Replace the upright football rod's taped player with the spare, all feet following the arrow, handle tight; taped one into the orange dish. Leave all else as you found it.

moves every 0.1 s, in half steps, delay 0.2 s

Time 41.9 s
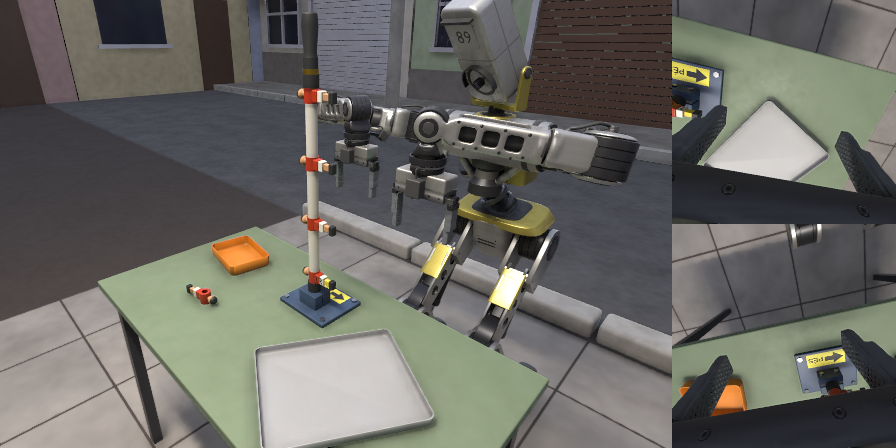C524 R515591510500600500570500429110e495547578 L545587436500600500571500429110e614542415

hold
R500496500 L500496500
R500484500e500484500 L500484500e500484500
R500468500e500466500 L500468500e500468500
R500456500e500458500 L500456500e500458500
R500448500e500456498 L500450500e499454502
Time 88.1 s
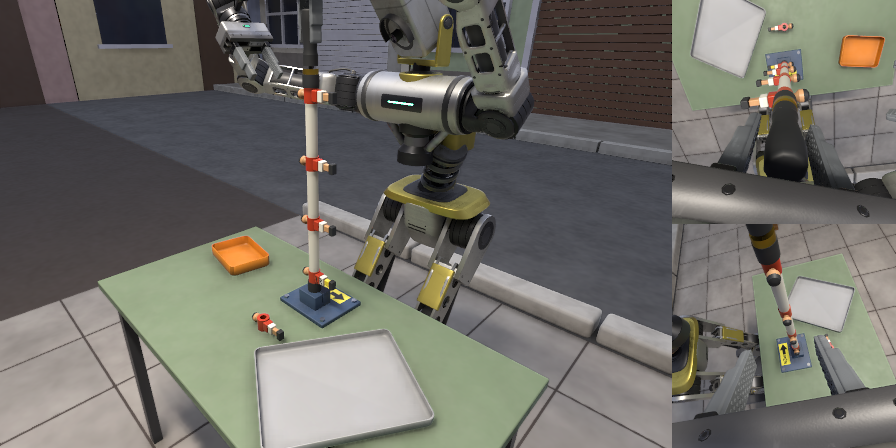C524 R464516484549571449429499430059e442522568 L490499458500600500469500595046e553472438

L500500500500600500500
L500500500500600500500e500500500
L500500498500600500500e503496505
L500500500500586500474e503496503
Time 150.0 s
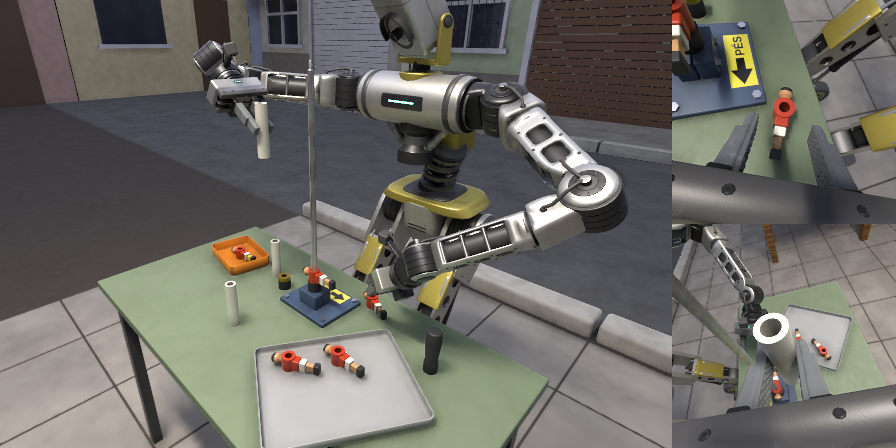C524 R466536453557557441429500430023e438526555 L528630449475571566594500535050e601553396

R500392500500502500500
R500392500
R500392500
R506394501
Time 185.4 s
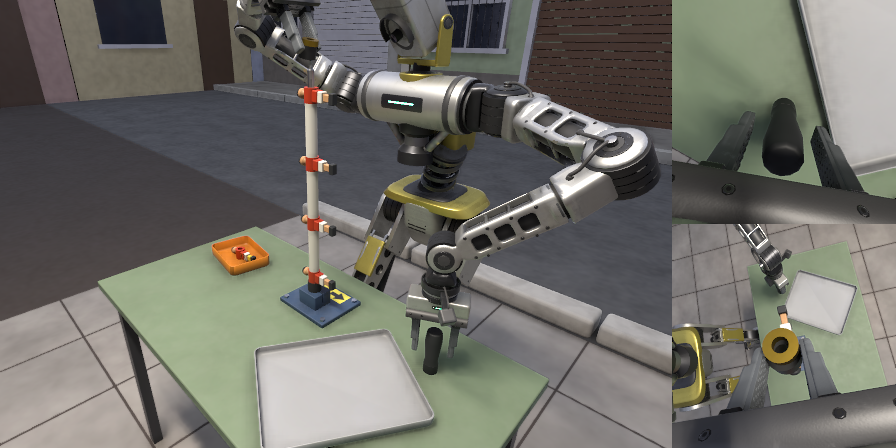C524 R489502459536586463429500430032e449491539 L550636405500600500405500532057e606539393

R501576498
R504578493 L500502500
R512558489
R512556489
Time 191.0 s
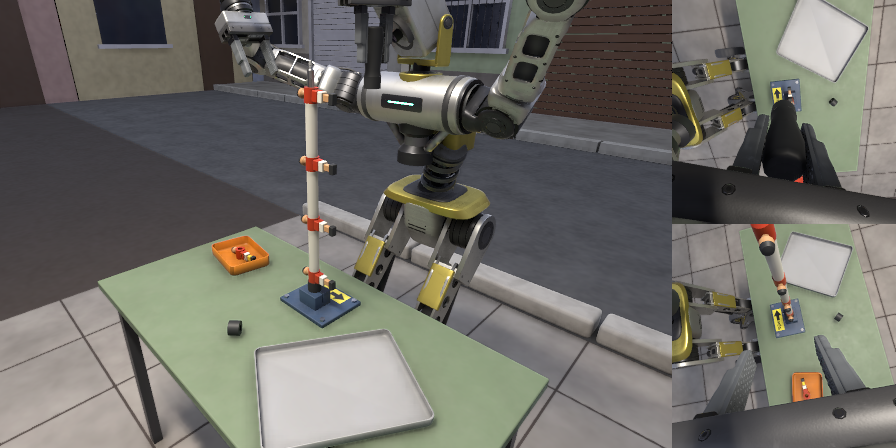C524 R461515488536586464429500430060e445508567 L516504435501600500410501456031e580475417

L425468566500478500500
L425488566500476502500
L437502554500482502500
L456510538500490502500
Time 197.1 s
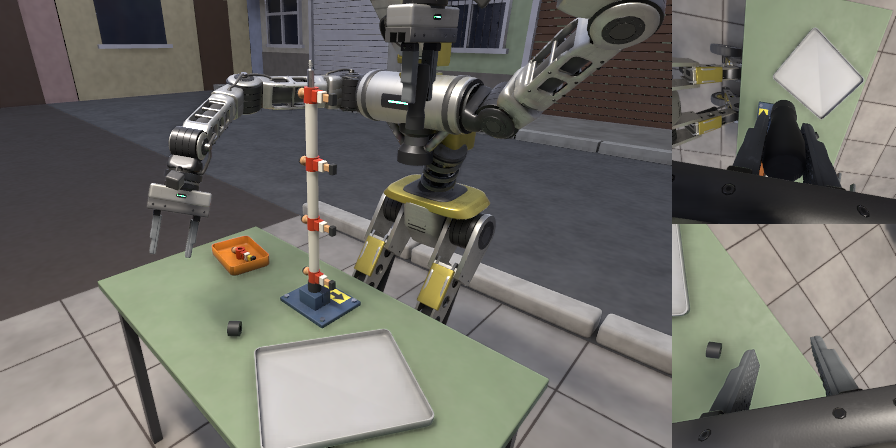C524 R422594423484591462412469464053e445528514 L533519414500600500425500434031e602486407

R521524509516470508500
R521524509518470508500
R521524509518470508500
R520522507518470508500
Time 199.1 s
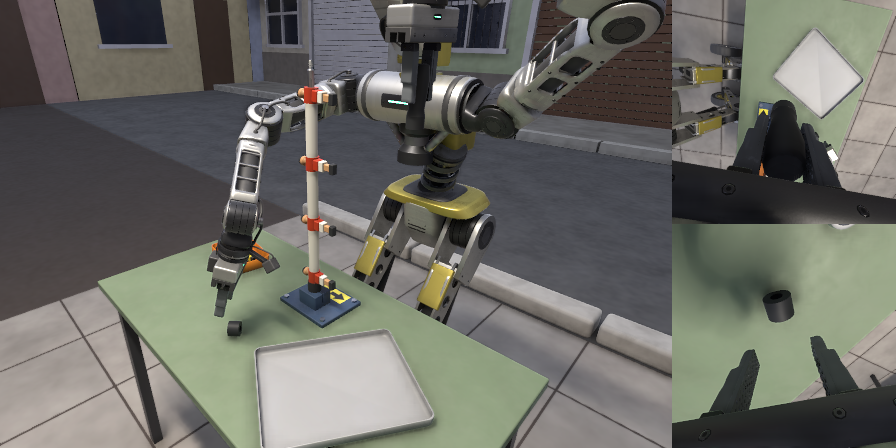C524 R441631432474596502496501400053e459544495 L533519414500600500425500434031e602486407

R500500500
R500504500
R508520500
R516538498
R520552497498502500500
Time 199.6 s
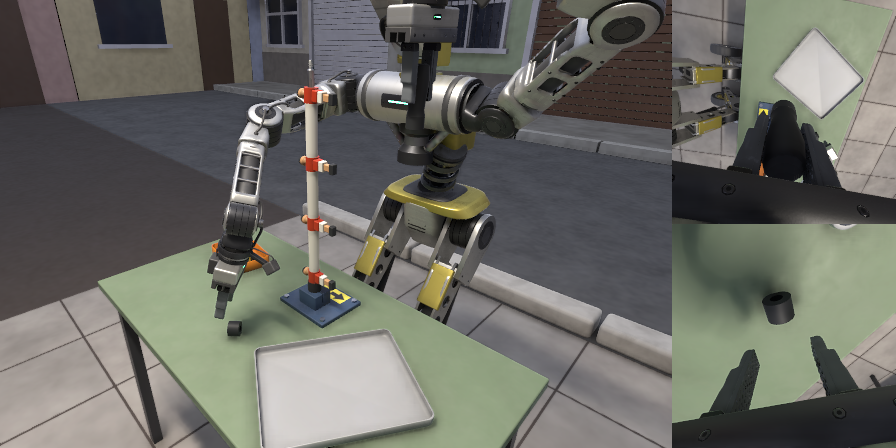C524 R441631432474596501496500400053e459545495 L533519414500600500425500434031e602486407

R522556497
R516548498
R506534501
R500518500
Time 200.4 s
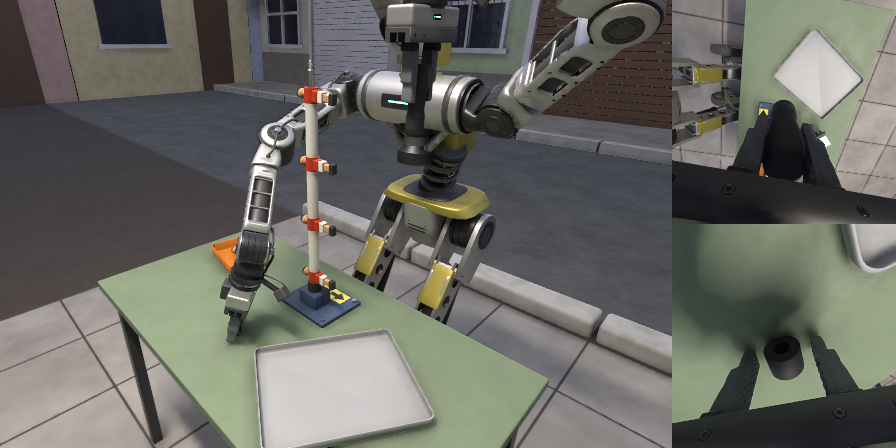C524 R446646431474596501495500400053e466555492 L533519414500600500425500434031e602486407

hold
hold
hold
hold
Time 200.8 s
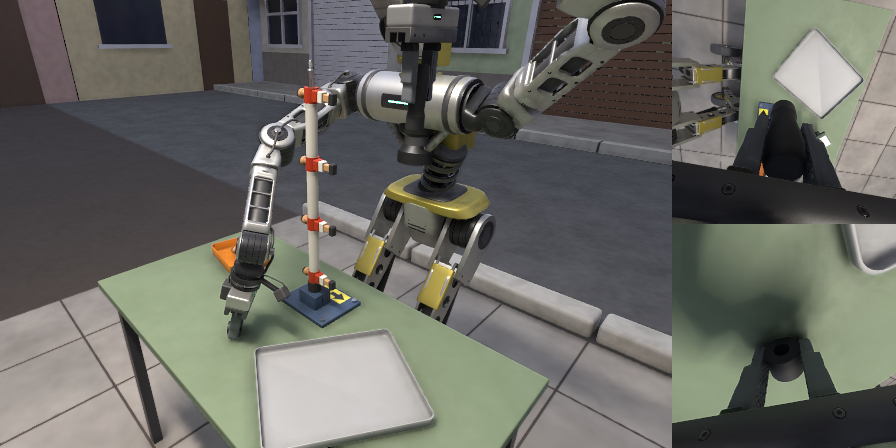C524 R446647431474597501495499400030e466556492 L533519414500600500425500434031e602486407

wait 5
R500496500
R500476500
R500450500
R498420500
R500400500500502498500e462424513
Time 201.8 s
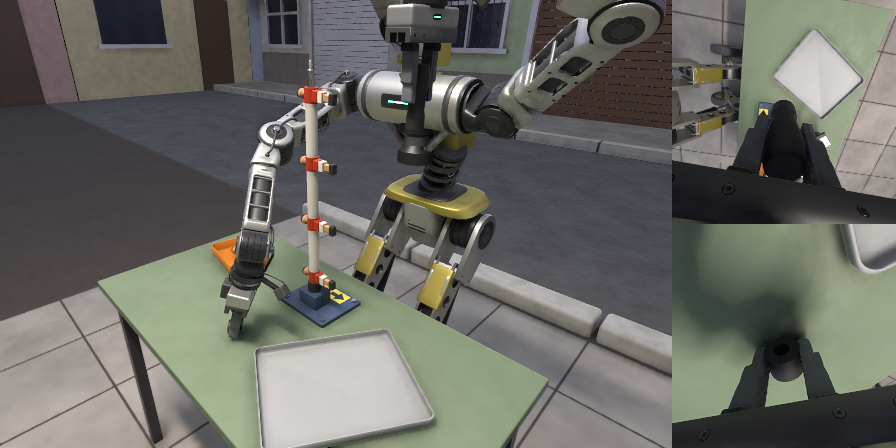C524 R446645431474597501495500400030e465554492 L533519414500600500425500434031e602486407

R504392501499504494500e465418519
R507392504497504488500
R510394506493506481500
R514396507490510476500
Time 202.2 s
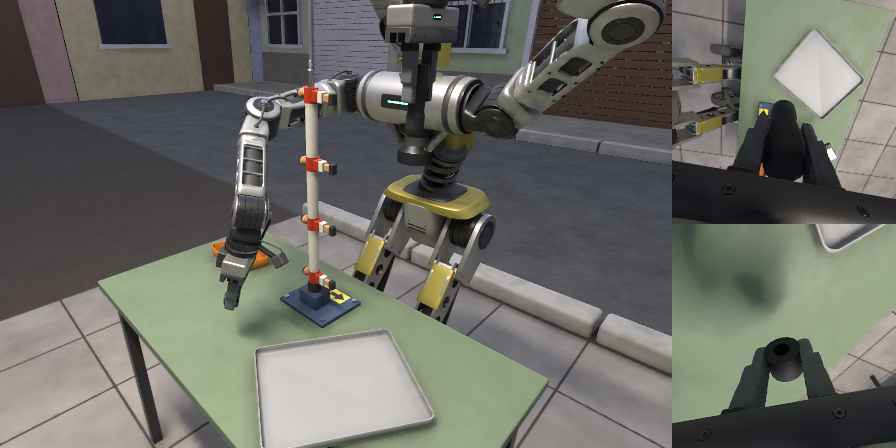C524 R446624431476597500494498400030e457538496 L533519414500600500425500434031e602486407

R518402508487512470500
R519408510486512468500
R519412510488512466500
R518412508486514466500
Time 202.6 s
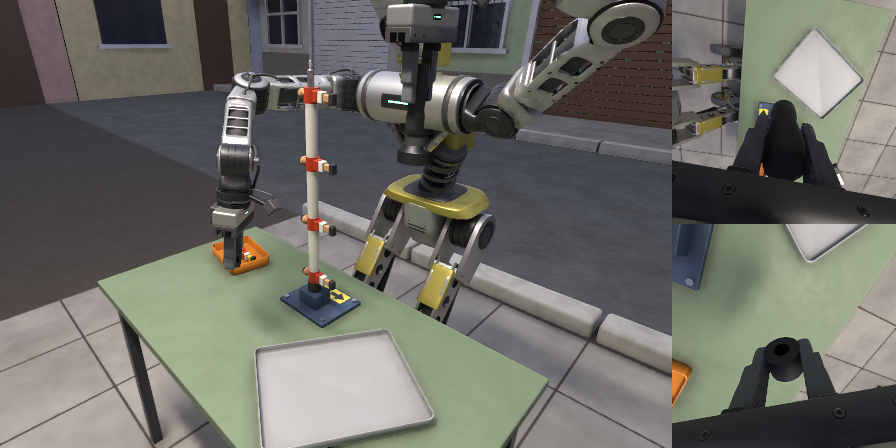C524 R449601433493600493487492401030e449526506 L533519414500600500425500434031e602486407

R518412508486514466500
R518410508486512468500
R516410508486512468500
R516410508486512466500
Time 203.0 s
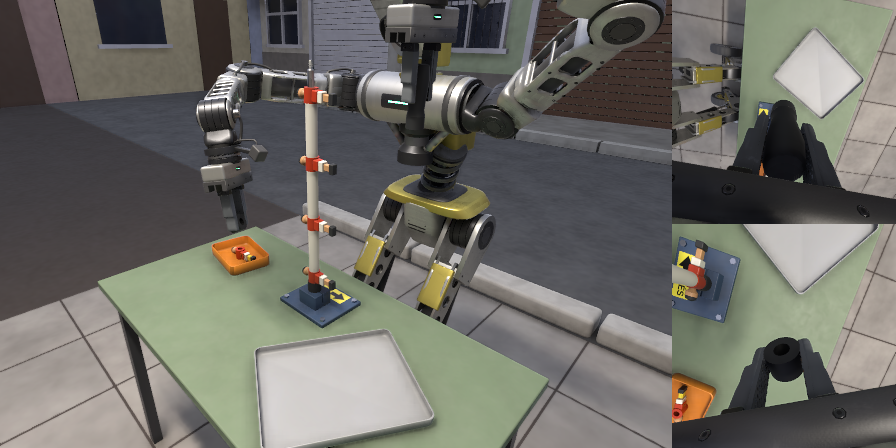C524 R454581435516597482474487404030e444522517 L533519414500600500425500434031e602486407

R518410508486512466500e491486539
R518410508486514468500
R516408508486514468500 L500500500
R515408509486512466500
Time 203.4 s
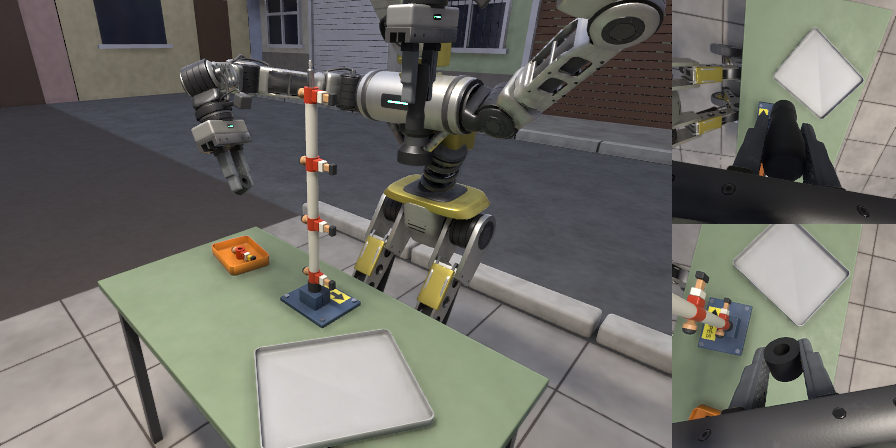C524 R457561437537588469462484409030e441519526 L533519414500600500425500434031e602486407

R515408509486512466500
R516408508486512468500
R516406506486512468500
R514404507486512466500e498494527
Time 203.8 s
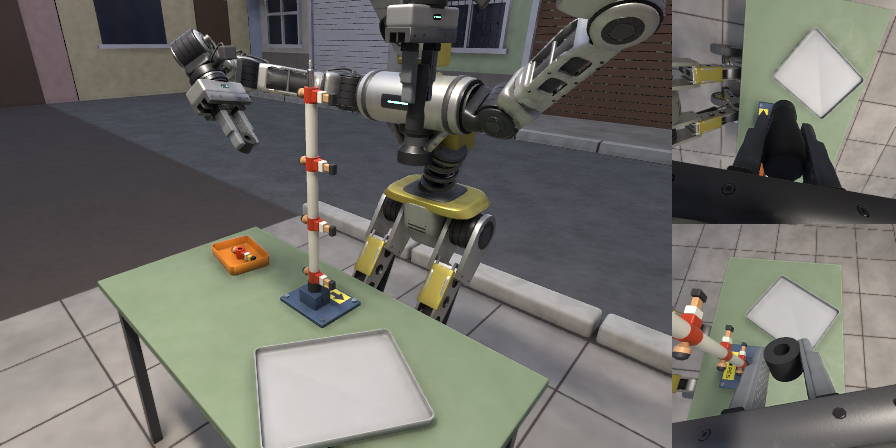C524 R461541439553572456449486415030e440518533 L533519414500600500425500434031e602486407

R513404509486512466500e498492527
R513406509486514468500e499496529
R515406509486514468500e499494523
R522408513486512468500
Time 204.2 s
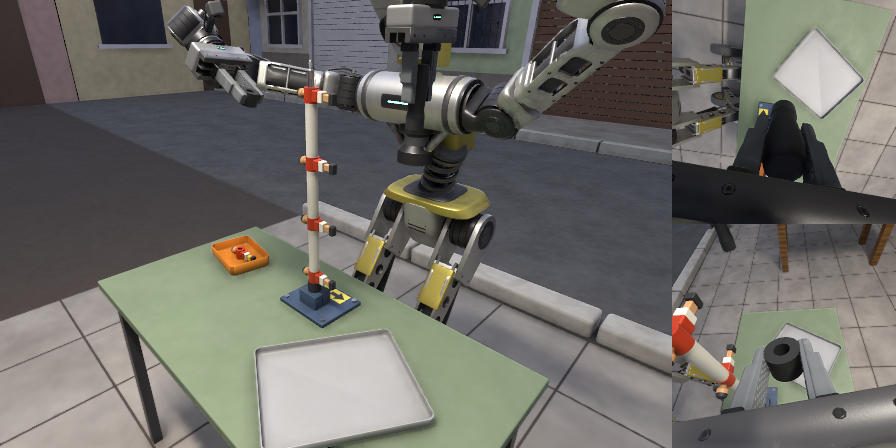C524 R464519441564552443438491422030e439516539 L533519414500600500425500434031e602486407

R546428528488510474500
R570452543489508480500
R584480549493504489500
R585504551499500496500
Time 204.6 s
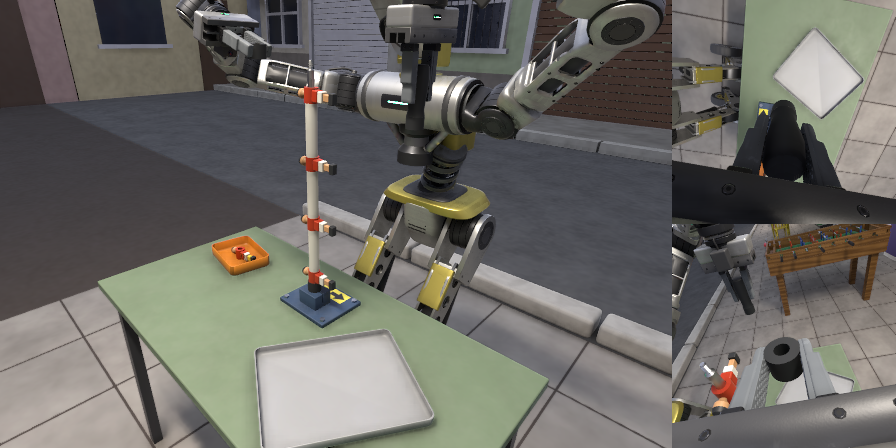C524 R470501444567531433430499429030e439516546 L533519414500600500425500434031e602486407

R570512541
R550512529e505496528
R526508514
hold
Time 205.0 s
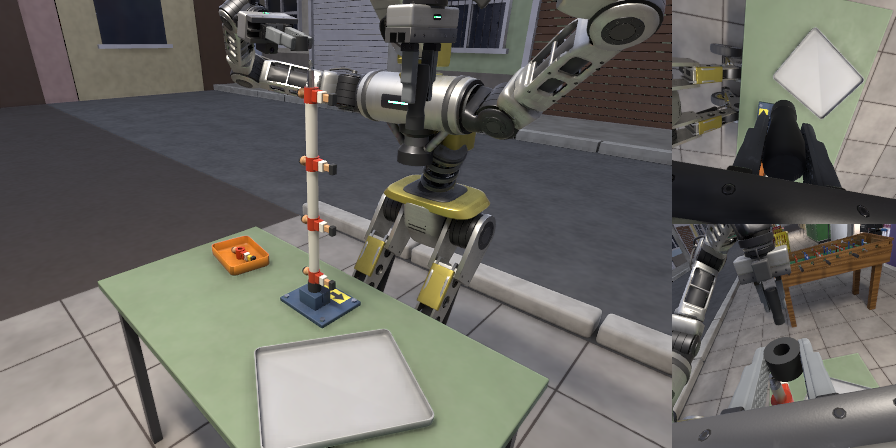C524 R488499455567526431428500431030e440517557 L533519414500600500425500434031e602486407

hold
hold
R500512500
R500524500
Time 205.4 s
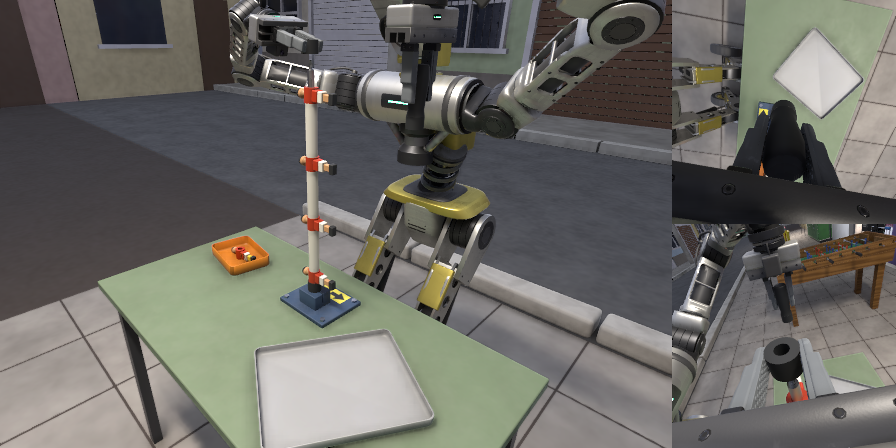C524 R491500456568526431428500430030e440516558 L533519414500600500425500434031e602486407

R500530500
R502530500
R500530500500500502500
R500532500
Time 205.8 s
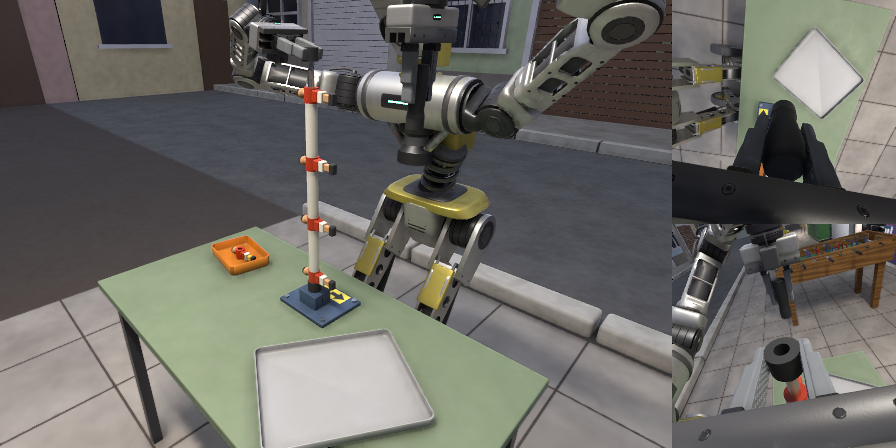C524 R491504456568526431428500430030e440518559 L533519414500600500425500434031e602486407

R500534500
R500536500
R500534500
R500528502
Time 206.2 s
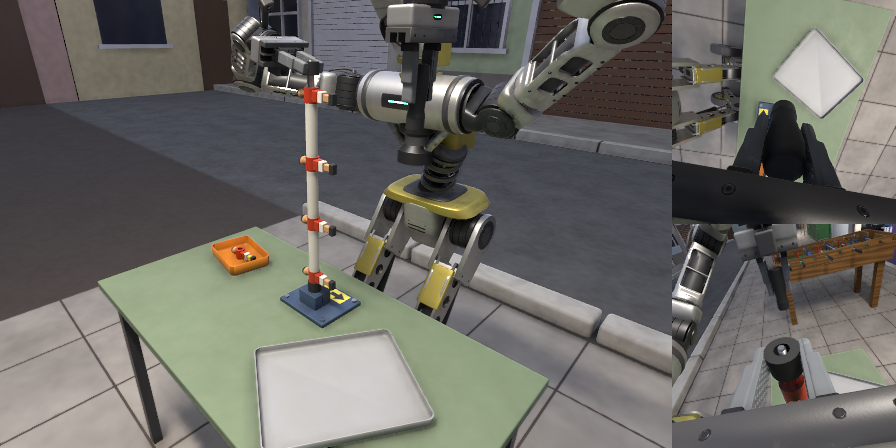C524 R491511456567526431428500430030e440521561 L534519414500600500425500434031e602486407

R500518502
hold
hold
hold
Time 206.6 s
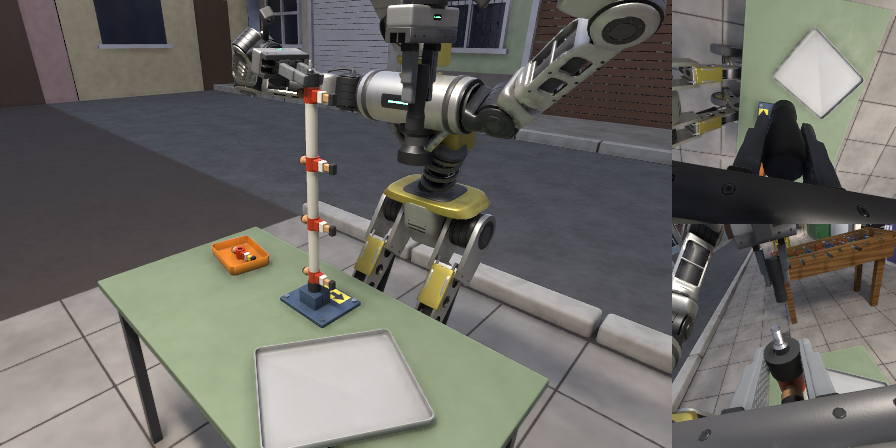C524 R491515456567526431428500430030e440523562 L533519414500600500425500434031e602486407

R500500500500500500500
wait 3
R500500500500500500523
hold
hold
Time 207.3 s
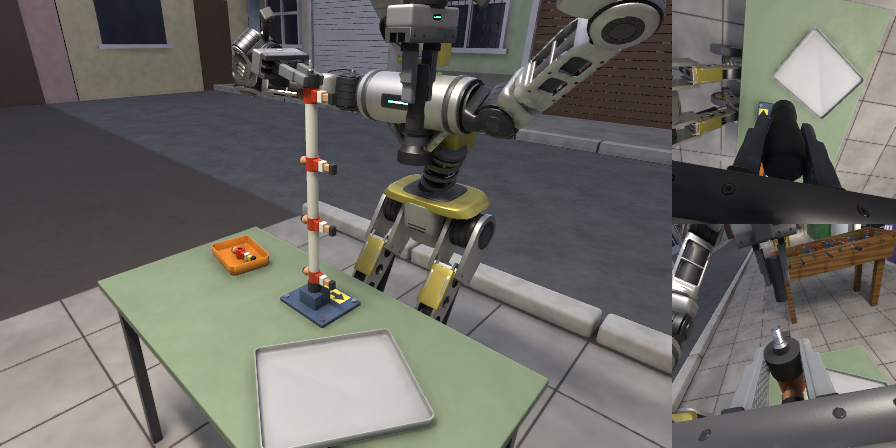C524 R491515456567526431428500430031e440523562 L533519414500600500425500434031e602486407

hold
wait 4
R494500508
R479502522502498500500
R461504541
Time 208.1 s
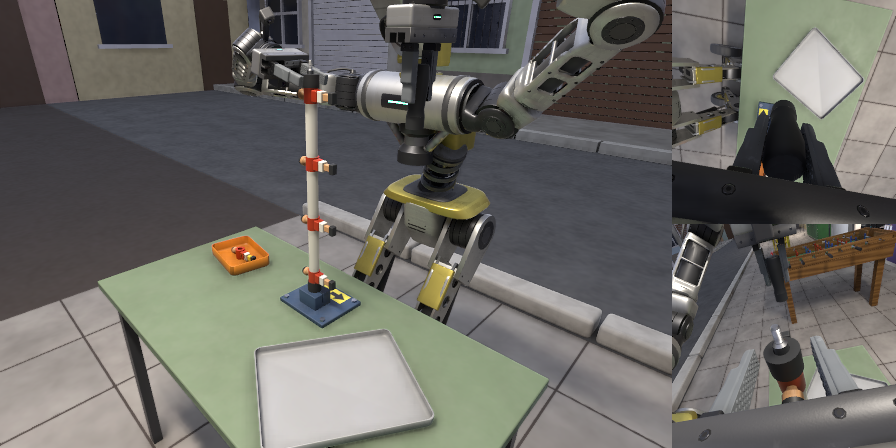C524 R491515456567526431428500430053e440523562 L533519414500600500425500434031e602486407

R442506559502502500500
R436510573502506501500
R439520579504510501500
R447534579508516500500
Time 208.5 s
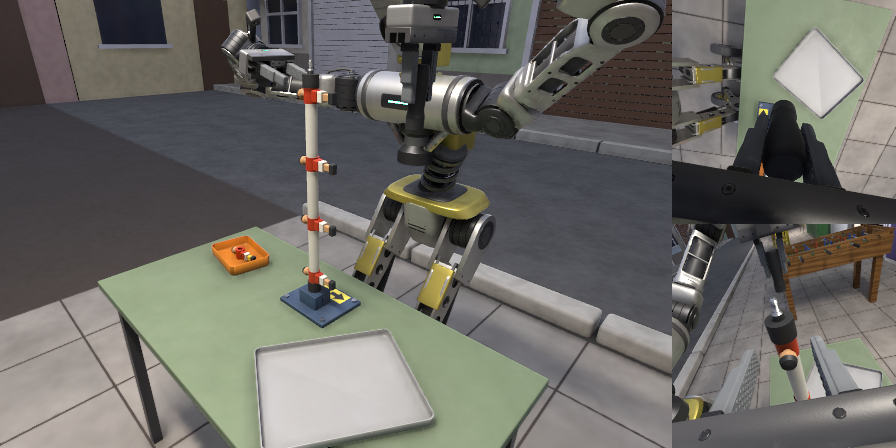C524 R481516467567527430428501431053e442526571 L533519414500600500425500434031e602486407

R452542582513522501500
R454546583513526501500
R454548581513526501500
R454550581515524501500e577502570
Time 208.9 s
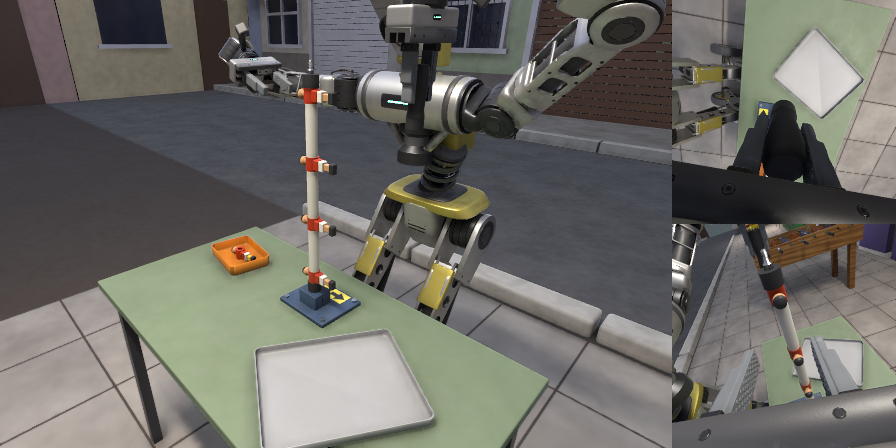C524 R469524485556532424419504442053e453529591 L533519414500600500425500434031e602486407

R454550583515524501500e577506562
R454548583513526501500
R454548583513526501500
R454550583515526501500
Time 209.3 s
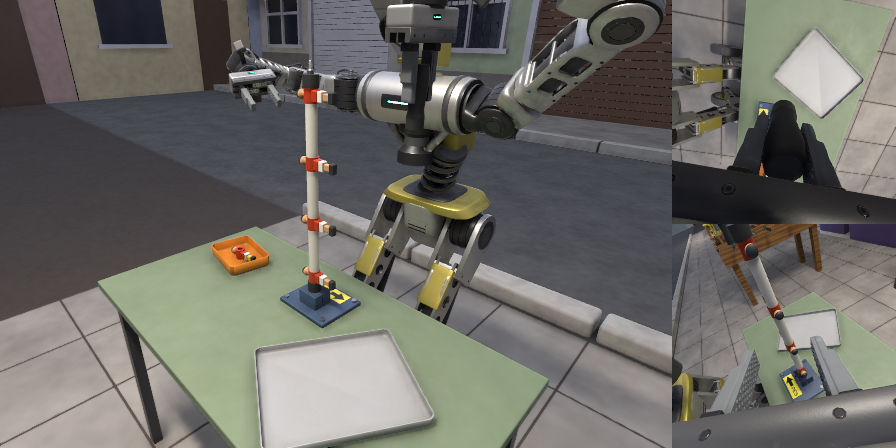C524 R459535503540540417409509460053e471529607 L533519414500600500425500434031e602486407

R454548583515526501500
R453548584515526501500
R454548583515524501500
R453548586513524501500e548500513
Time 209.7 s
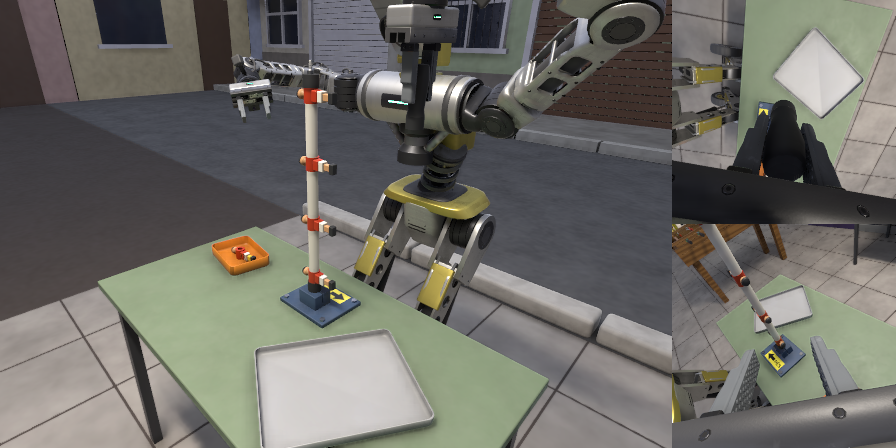C524 R449545522523548415403512480053e488528616 L533519414500600500425500434031e602486407

R453548586513526501500e544500510
R453548586515526501500e537496507
R455548585515526501500
R453548586513526501500
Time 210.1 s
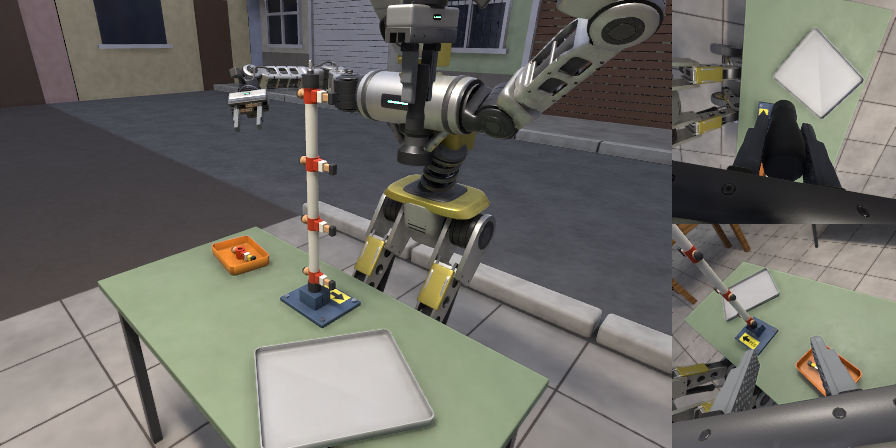C524 R439556541506556418401512501053e499528618 L533519414500600500425500434031e602486407

R453548588513526501500
R453550588515526501500
R455548587515526501500
R455546587513526501500
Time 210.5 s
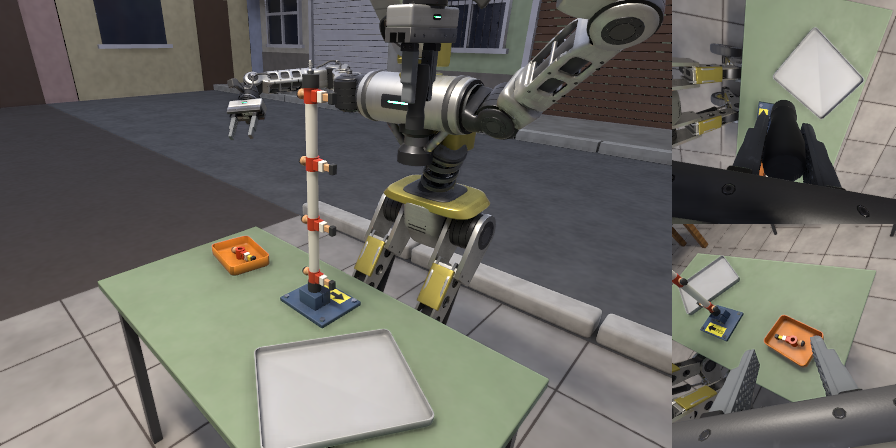C524 R429567560490564424403511522053e504526619 L533519414500600500425500434031e602486407

R453546588513526501500e494504499
R453548588515526501500e487508499
R455548587515526501500
R456548589513526501500
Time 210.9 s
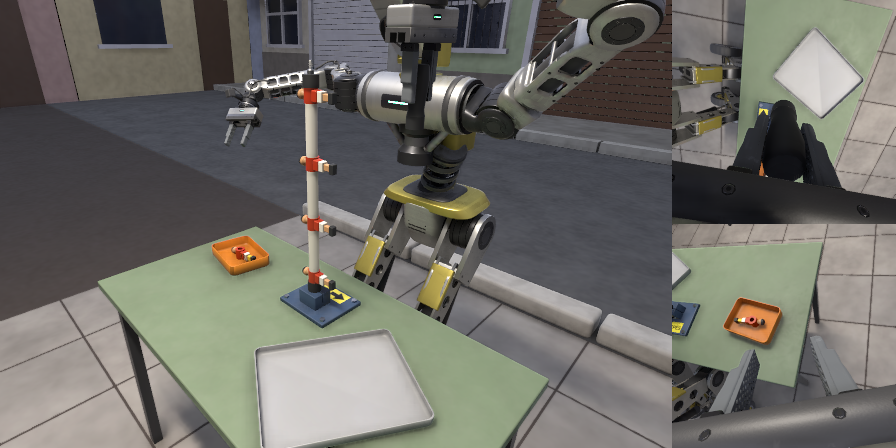C524 R419577580476571434409508541053e503526619 L533519414500600500425500434031e602486407

R456546589513526501500
R460542580513524501500
R470532561510520500500
R481520540506512501500
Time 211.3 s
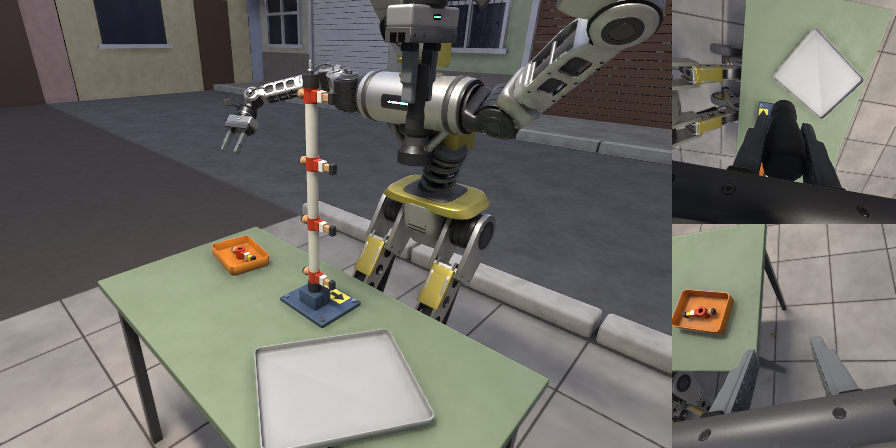C524 R409588599464577447419502558053e499528618 L533519414500600500425500434031e602486407

R492510518504506501500
hold
hold
hold
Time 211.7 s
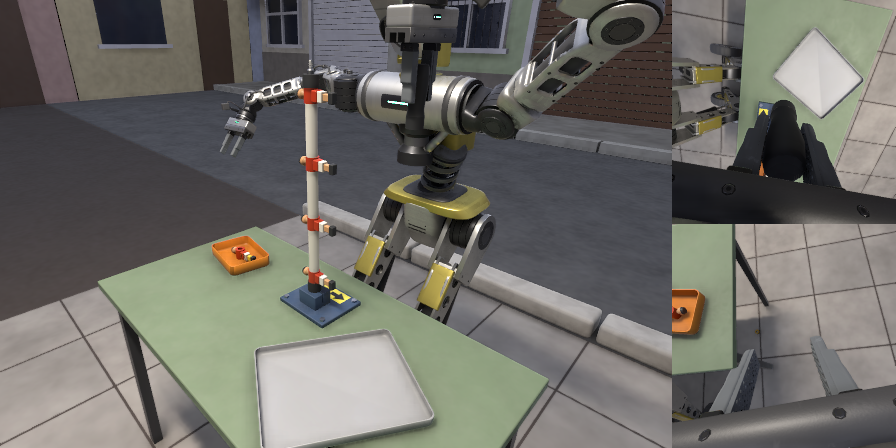C524 R405592607460579453424500565053e495529618 L533519414500600500425500434031e602486407

hold
B498500503
B495500506
B491500510
B488500514
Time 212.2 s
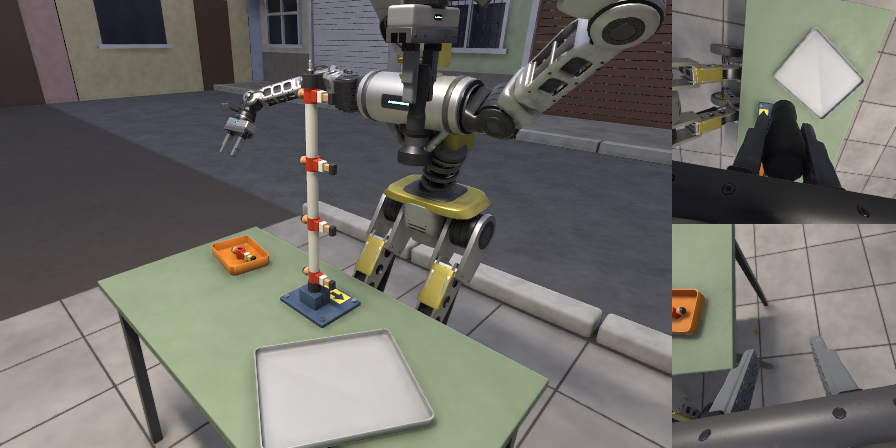C524 R405592606460579453423499564053e495529618 L534519414500600500425500434031e602486407

B486500518
B483500521
R498500499 B480499524
B477499528
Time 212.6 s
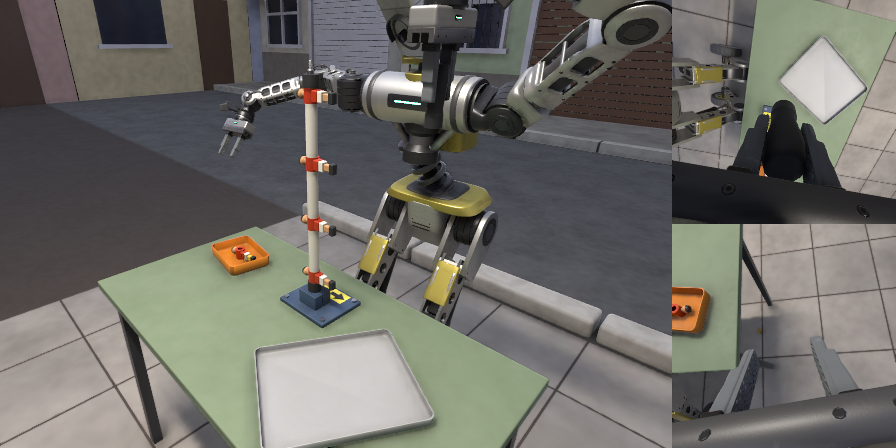C524 R405592603462579451421499561053e495529618 L543519417500600500428500430031e610486413

R500500500 B474499532
L502500500 B471499535
B468499538
R500500500 B466499542
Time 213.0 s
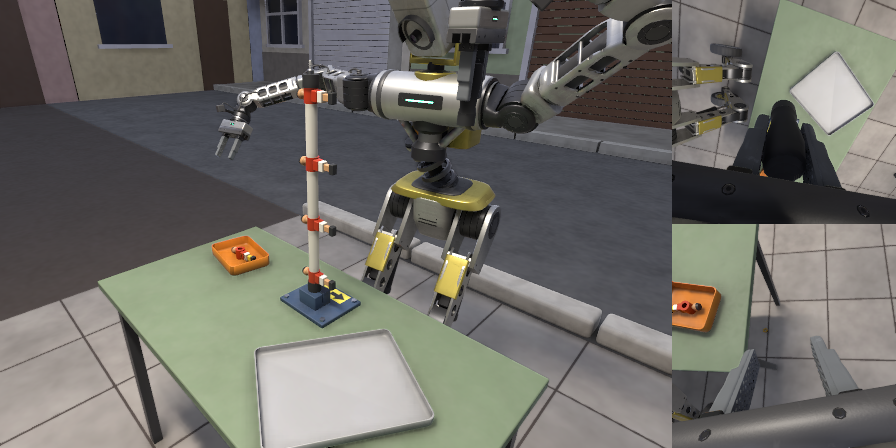C524 R405592596467579448415500553053e492529620 L559519423500600500435500424031e625486424

B463499545
B460498548
B458498551
B456498554
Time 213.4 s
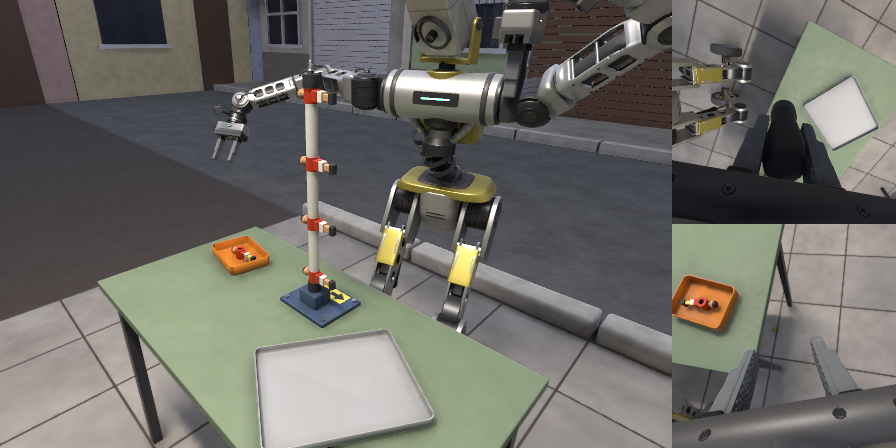C524 R406591586474579444409499542053e490529621 L582519436500600500446500416031e647486445

R500500498 B454498557
B451497559
B449497562
B447497565
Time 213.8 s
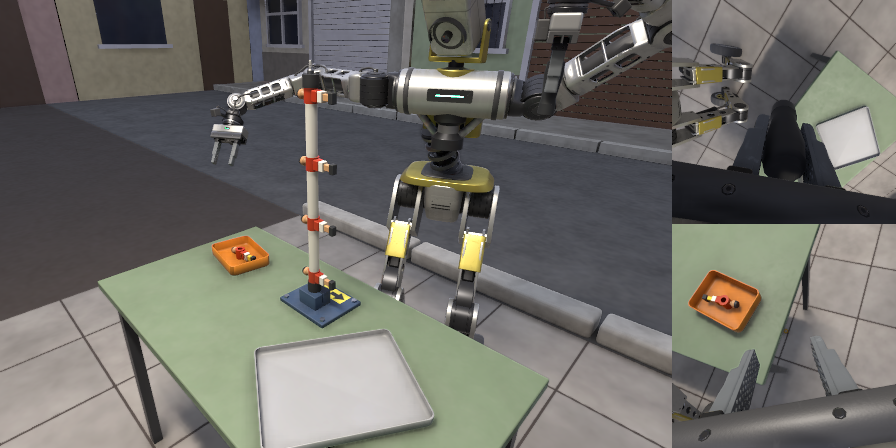C524 R409591574484579441403499526053e486529623 L608519456500600500461500408031e670486475

B445496567
B443496569
L500498502 B441496571
B440496574
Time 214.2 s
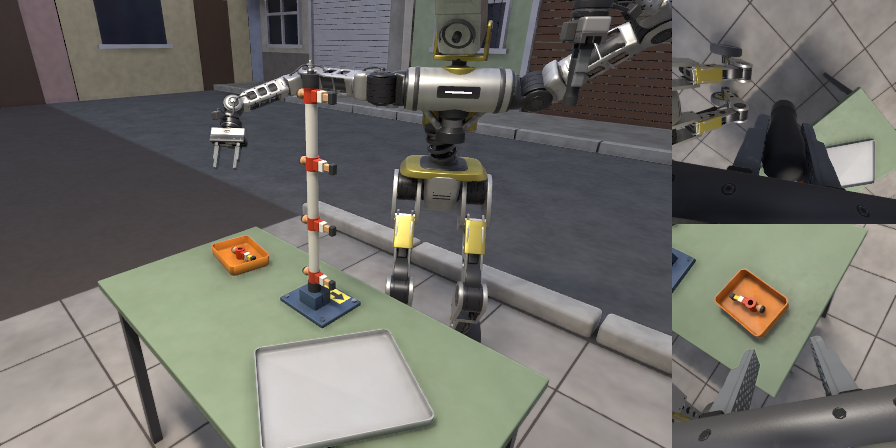C524 R415591561496579439400499506053e481529624 L634519485500600500480500402031e690486515

B438496576
B437496577
R500500500 B435495578
B434495580
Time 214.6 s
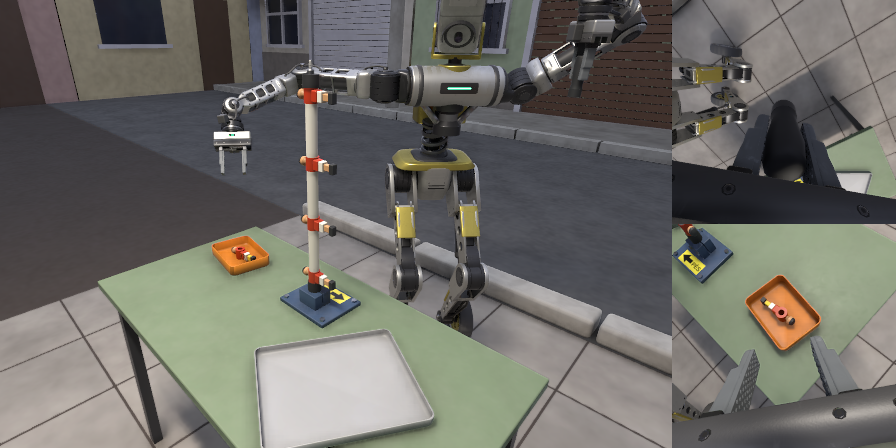C524 R426591547510579439402499483053e475529624 L656519524500600500503500400031e704486566

R500500500500498498500 B433495582
R500500500 B433495583
R500502498500500500500 B432495584
B431494584
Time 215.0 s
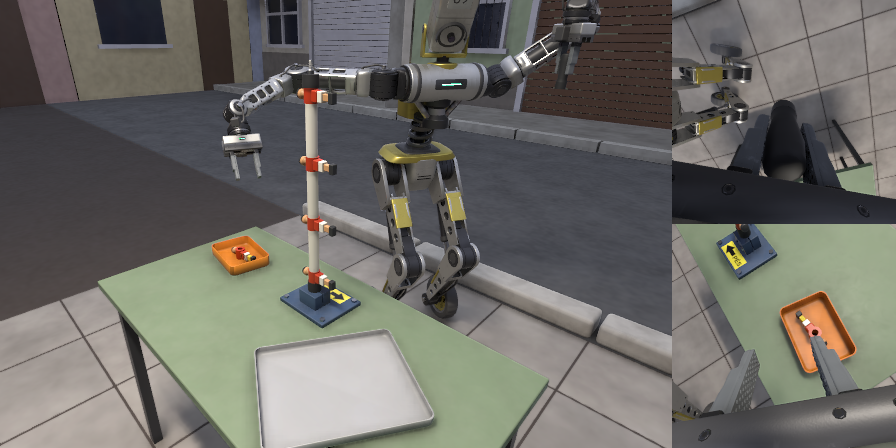C524 R438591537524579443408500461053e468529623 L668519564500600500524500403031e705486622

B430494585
B429495586
B429495586
B429494586
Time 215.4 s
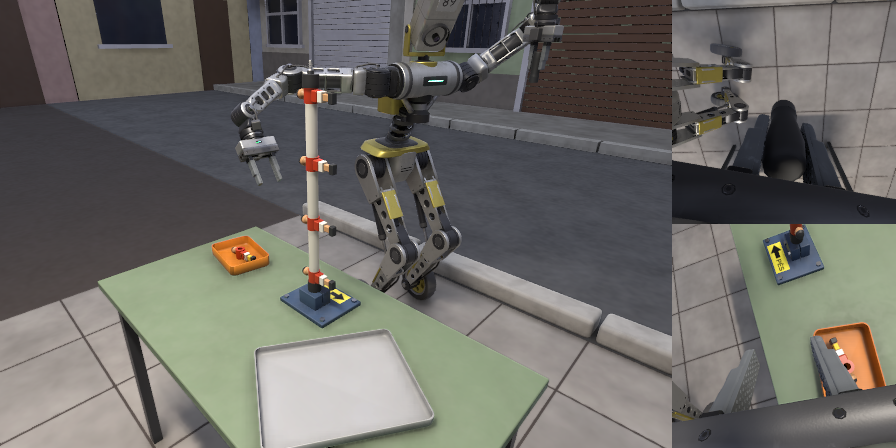C524 R457592528539579453423500436053e462529619 L670519621500600500552500414031e691486680

B430494586
B430494586
B430494586
B430495586
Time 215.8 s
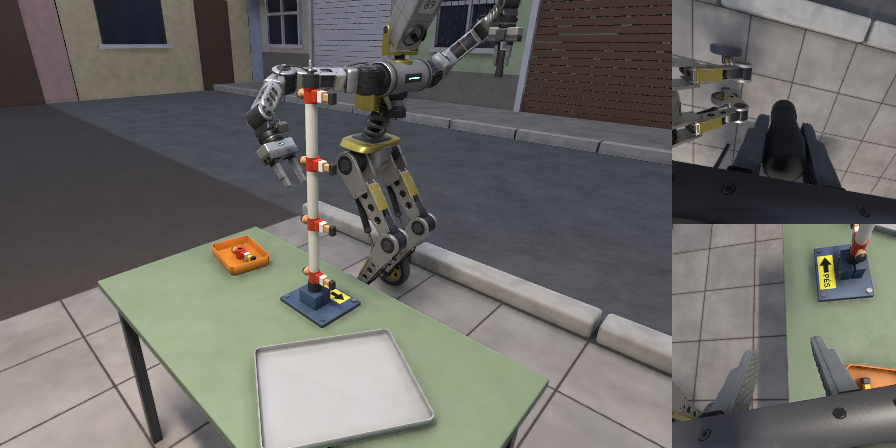C524 R477591525551579465443500418053e457529614 L657519671500600500572500431031e662486734

B430495586
B430495585
B431495583
B433495582
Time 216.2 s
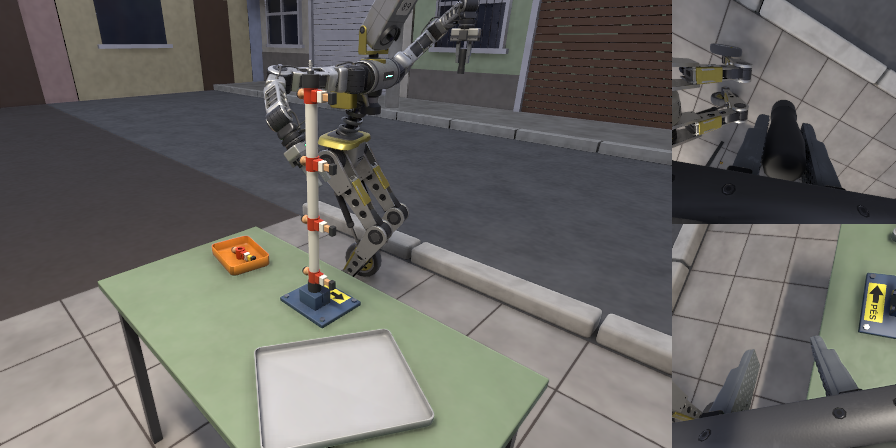C524 R496591528558579479466500406053e454529609 L632519716500600500588500453031e620486778

B434494581
B435495580
B435495579
B437496577
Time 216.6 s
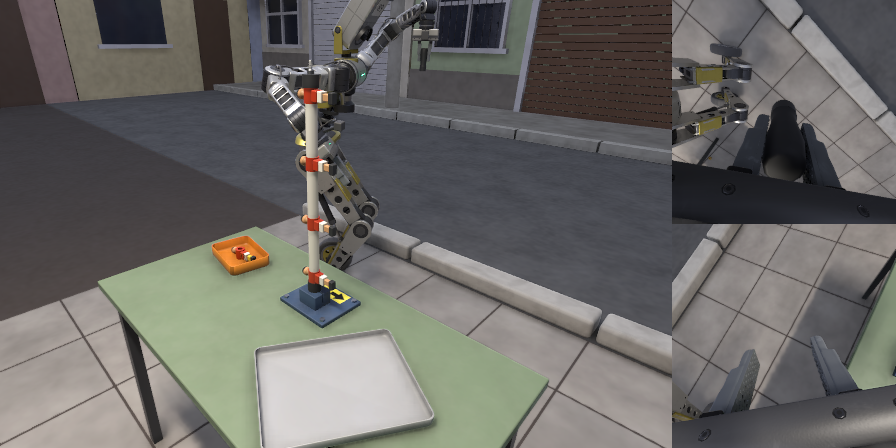C524 R513591535561579495491500400053e452529602 L597519751500600500597500476031e570486808

B439496575
B440496573
B441496571
R498500499 B443496569
